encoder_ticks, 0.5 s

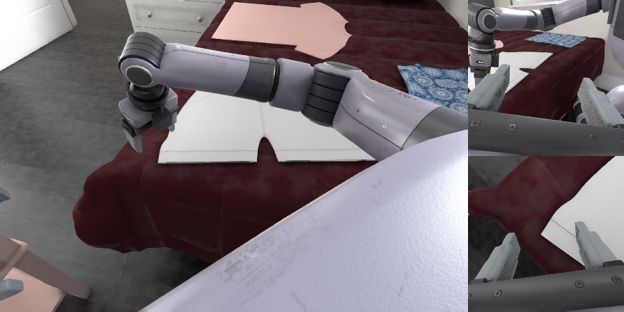R joints 71 23 -70 83 58 -86 -140, 562 -112 85, 32 5 -95, 25 -97 3, 77. L joints 15 37 -11 120 118 -69 110, 348 104 218, -5 -100 -7, -96 7 -26, 94. Torso joints 85. Camera 125 -42 467, 56 -36 -74, -54 -84 0
2861,2304,1248,2990,2705,1066,460,77,2219,2465,1926,3413,3387,1258,3301,94,85

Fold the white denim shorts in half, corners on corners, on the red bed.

2791,2283,1213,2912,2652,1169,437,77,2219,2465,1925,3411,3387,1257,3301,94,85
